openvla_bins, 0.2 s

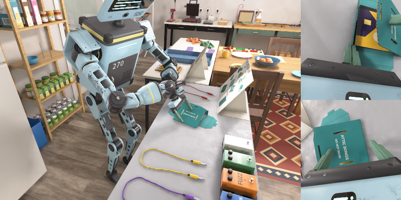R 213 85 1187, 56 78 27, -58 60 -54, 104. L 234 34 1339, 55 84 1, -60 40 -70, 1. Base. Camera 716, 0 -87 -50

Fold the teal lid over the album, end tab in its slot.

132 136 138 109 121 140 240 128 128 128 128 128 128 0 128 128 128
